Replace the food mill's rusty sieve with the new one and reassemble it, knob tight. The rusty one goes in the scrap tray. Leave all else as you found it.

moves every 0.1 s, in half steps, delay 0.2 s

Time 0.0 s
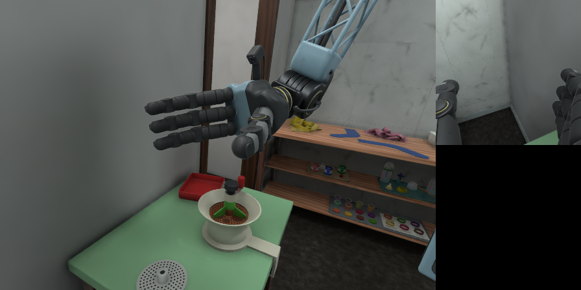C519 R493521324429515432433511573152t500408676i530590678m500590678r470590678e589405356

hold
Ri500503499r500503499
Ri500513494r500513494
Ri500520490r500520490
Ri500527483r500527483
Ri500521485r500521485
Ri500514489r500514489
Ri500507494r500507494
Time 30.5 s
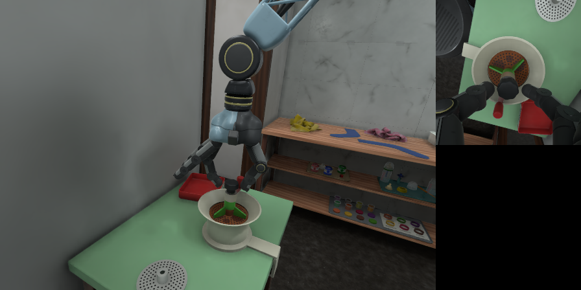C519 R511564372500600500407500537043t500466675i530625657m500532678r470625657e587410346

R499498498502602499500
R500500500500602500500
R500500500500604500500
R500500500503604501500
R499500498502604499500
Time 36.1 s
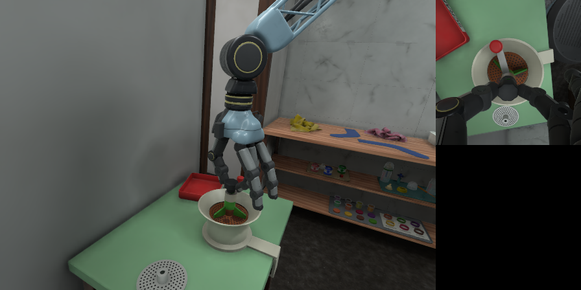C519 R512563371500600500578500437025t500474675i530595676m500523677r470595676e601420381

hold
hold
R497486499
R494474502
R478476509500508500500
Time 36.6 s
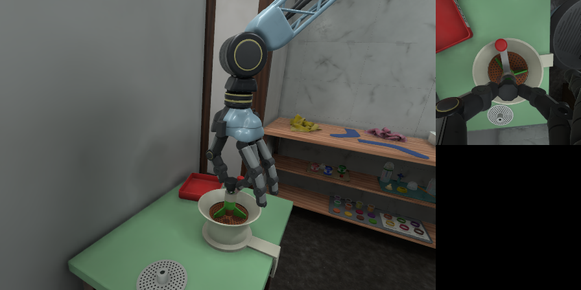C519 R512562371501600500579499438025t500474675i530595676m500523677r470595676e601420381

R457490517500520500500
R434510524500542500500
R422526527501566502500
R423536528503584501500
R429542526503594501500
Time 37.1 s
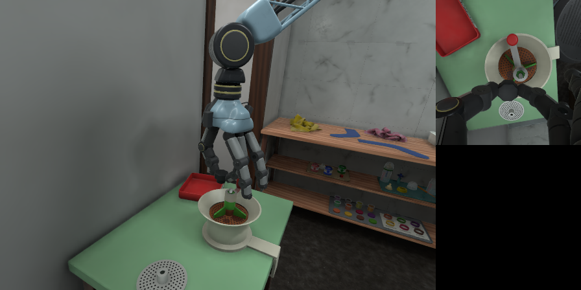C519 R502559375501600499565499424025t500474675i530595676m500522677r470595676e593423381

R439546524503598501500
R444552522501600502500
R450558520503600503500
R455566518503598503500
R462578513503588501500
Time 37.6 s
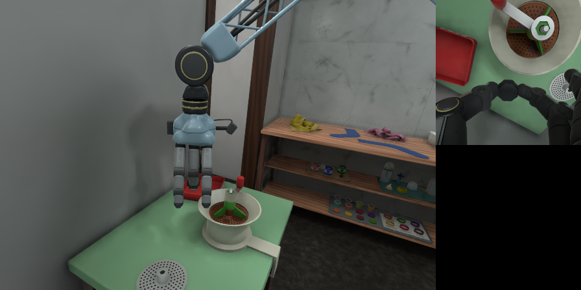C519 R485571381501600499487499401025t500474675i530595676m500522677r470595676e575433376

R470584512501576502500
R481578507501552502500
R491562504501528502500
R499544503501510502500
R503532501
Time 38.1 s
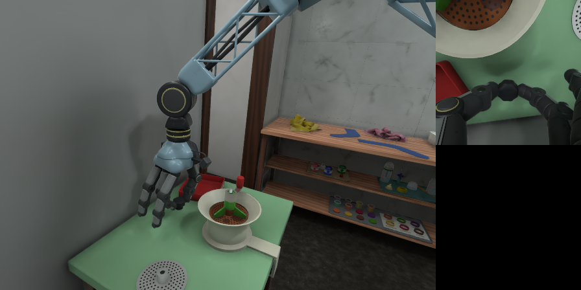C519 R477590384501600499431500428025t500474675i530595676m500522677r470595676e561444373

R502516499
hold
hold
R502504499
R502506499
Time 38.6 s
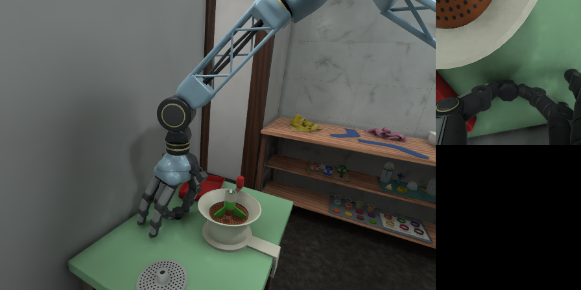C519 R477596384500600500429500430025t500474675i530595676m500522677r470595676e560446373

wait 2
Rt500515494m500476491
Rt500500501m500499500
Rt500499500m500500501
Rm500501500
Rt500500499
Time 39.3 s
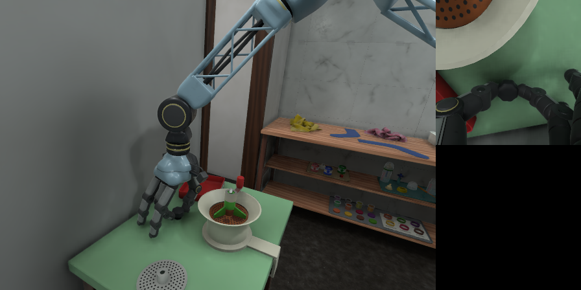C519 R477596384500600500429500430028t500473676i530595676m500524678r470595676e560446373

Rt500499500m500501500
Rt500495500i500502499m500504500r500502499
Rt500491500i500515492m500509500r500515492
Rt500491501i500520489m500509500r500520489
Rt500496500i500520488m500505500r500519488
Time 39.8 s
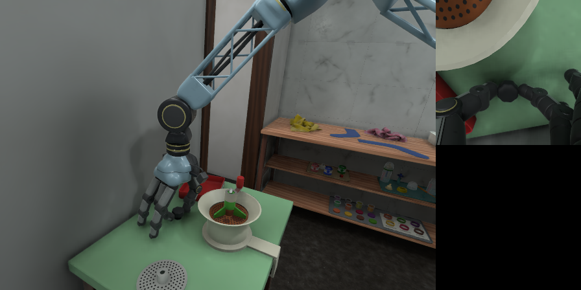C519 R477596384500600500429500430035t500469675i530596675m500527678r470596675e560446373

Rt500500501i500515489m500501500r500514490
Rt500501500i500510492r500510492
R500488500r500507494
R500468500i500504497
R504442499499510498500r500502498
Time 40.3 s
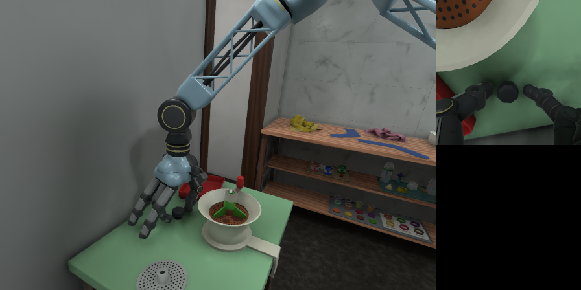C519 R477596384500600500429500429046t500464676i530622659m500534678r470621660e560446373

R510418498496526495500
R519410494490546491500
R529418493483564490500r500501500
R536434492481574490500
R538446493479578491500
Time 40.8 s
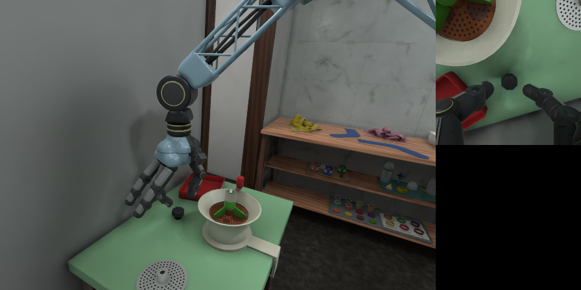C519 R480579383503600495415500447046t500465676i530625657m500533678r470624657e567436370

R539454491476576494500
R539460491476574499500
R543466489479572502500
R544468487480570504500
R546472486481568506500
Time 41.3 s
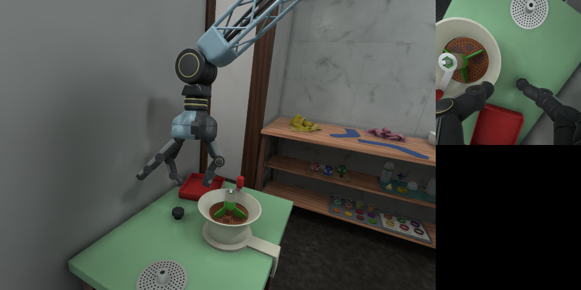C519 R489567380497597476400500510046t500465676i530625657m500533678r470625657e580426371

R547474488480566508500
R552474484482564509500
R556476480485562510500
R560484478487554511500
R564498477491544510500
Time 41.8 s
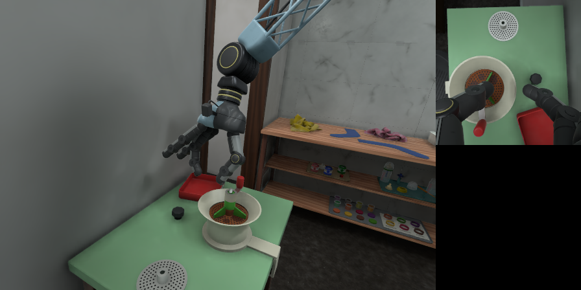C519 R501560377474591469423500564046t500465676i530625657m500533678r470625657e598413368

R553520481492532507500
R532544487495518504500
R513558495
R504558499
R502538499
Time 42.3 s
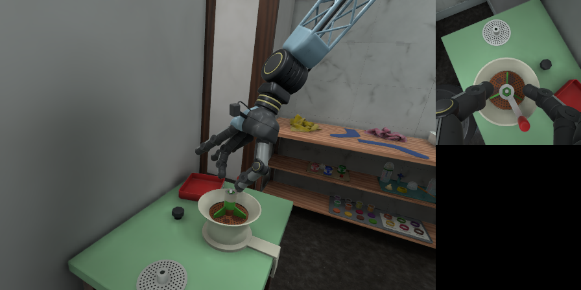C519 R512564372459587474446500584046t500465676i530625657m500533678r470625657e607412372

R500518500
hold
hold
hold
R503512501t500501500m500499500
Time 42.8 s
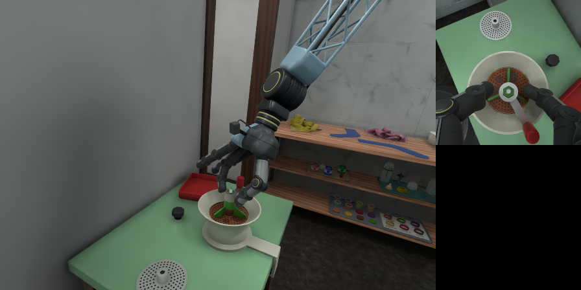C519 R512570372460587473445500584046t500465676i530625657m500533678r470625657e605415376

R503524501t500505500m500495500
R502530499
R502526499t500505500m500495500
R501516497t500504500m500495500
R500506500t500504500m500496500
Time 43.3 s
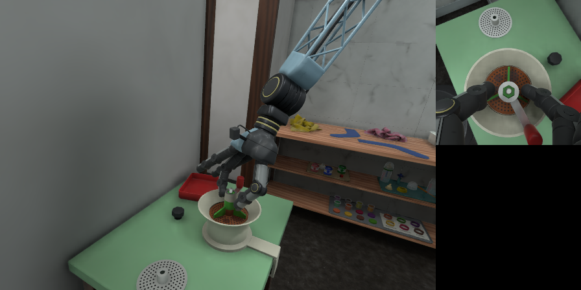C519 R513575372460587473445500584038t500468676i530625657m500529678r470625657e604418381

Rt500504500m500496500
Rt500504500m500496500
Rt500504500m500496500
Rt500504500m500496500
Rt500504500m500501500
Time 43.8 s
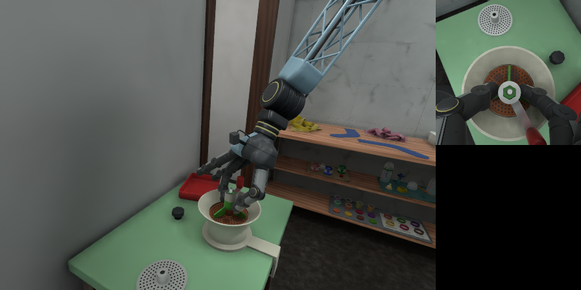C519 R513576372460587473445500584026t500474676i530625657m500523678r470625657e604419381

Rt500504499m500492498
Rt500515494i500496503m500474489r500496503
Rt500525488i500493506m500459478r500493506
Rt500529486i500493506m500456475r500493506
Rt500529486i500492506r500492506
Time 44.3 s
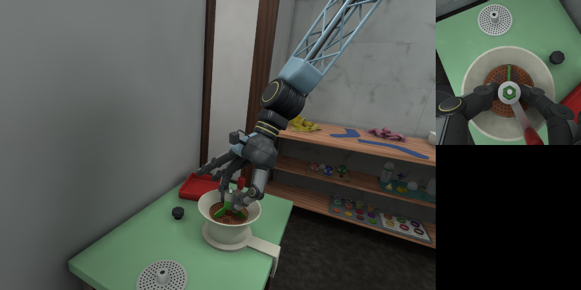C519 R513576372460587473445500584020t500477675i530621660m500520677r470621660e604419381

Ri500492506r500492506
Ri500492506r500492506
Ri500492505r500492505
Ri500492505r500492505
Rr500493504
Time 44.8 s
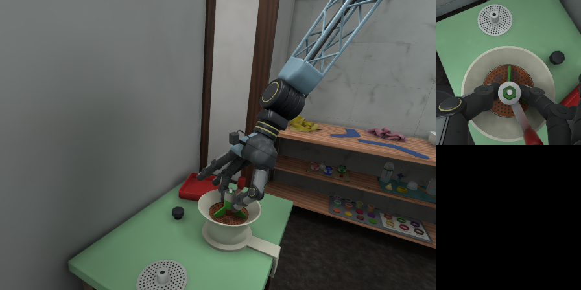C519 R513576372460587473445500584019t500478675i530609669m500520677r470609669e604419381

Ri500494503r500493504
R503498501
Ri500496502r500496502
Ri500495502r500497501
hold
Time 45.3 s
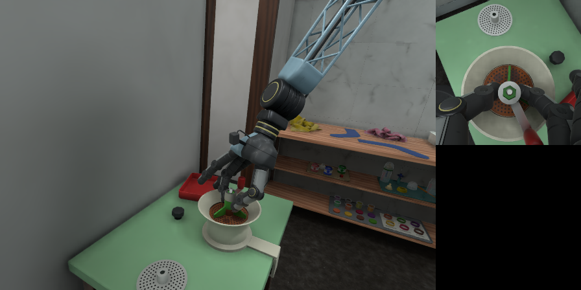C519 R513576372460587473445500584019t500478675i530599674m500520677r470599675e604419381

Ri500496502r500497501
R502488499i500497501r500497501
R502470499
R502452499
R502442499
R503440501
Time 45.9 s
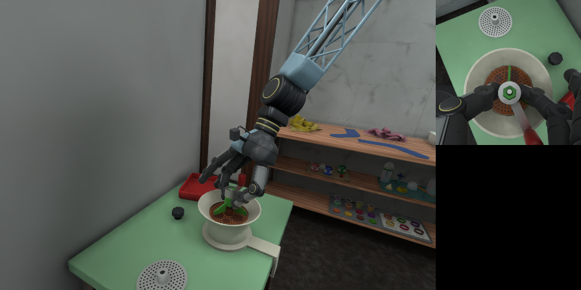C519 R513571372459587473445500584019t500478675i530594676m500520677r470595676e605415377

R503438503
R513442512500504500500
R529448529502510499500
R552466548501524497500
R566490564503538497500
